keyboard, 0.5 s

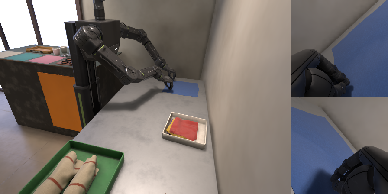R 208 556 1193, 24 97 3, 96 -24 12, 0, tips 13 39 102, 18 46 105, 3 40 104, -11 42 102, -23 44 91. L 265 556 1391, 23 97 -5, -95 24 21, 0, tips 13 -40 100, 20 -45 106, 4 -38 104, -10 -42 102, -23 -44 92. Base. Camera 1383, 1 48 88, 100 -3 0

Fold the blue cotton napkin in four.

R> a1 f12 L> d1 f12 w1
